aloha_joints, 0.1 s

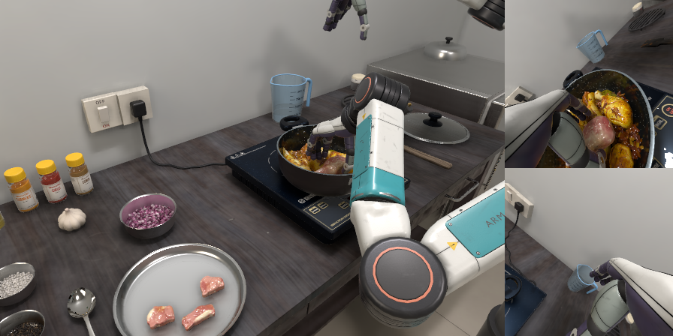R joints 114 8 -73 73 66 -97 60, 622 59 348, 0 0 -100, 100 0 0, 93, tips 15 -10 122, 21 103 119, 4 105 123, -13 105 119, -28 101 98. L joints 31 63 -13 136 57 -88 37, 451 259 117, 0 0 -100, -98 17 0, 62, tips 15 -9 122, 21 -85 123, 4 -86 123, -13 -86 119, -28 -87 105. Torso joints 293. Camera 45 830 538, 65 -53 -55, -63 -78 1
[0.546, 1.096, -0.218, 2.370, 1.002, -1.536, 0.644, 0.66, 0.015, -0.009, 0.122, 0.021, -0.085, 0.123, 0.004, -0.086, 0.123, -0.013, -0.086, 0.119, -0.028, -0.087, 0.105, 1.982, 0.146, -1.267, 1.281, 1.151, -1.690, 1.054, 1.00, 0.015, -0.010, 0.122, 0.021, 0.103, 0.119, 0.004, 0.105, 0.123, -0.013, 0.105, 0.119, -0.028, 0.101, 0.098, 0.293]

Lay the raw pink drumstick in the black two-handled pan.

[0.601, 1.095, -0.216, 2.370, 1.042, -1.576, 0.648, 0.82, 0.015, 0.000, 0.122, 0.021, -0.094, 0.122, 0.004, -0.095, 0.123, -0.013, -0.096, 0.119, -0.028, -0.095, 0.102, 1.981, 0.145, -1.267, 1.281, 1.151, -1.689, 1.054, 1.00, 0.015, -0.010, 0.122, 0.021, 0.103, 0.119, 0.004, 0.105, 0.123, -0.013, 0.105, 0.119, -0.028, 0.101, 0.098, 0.293]
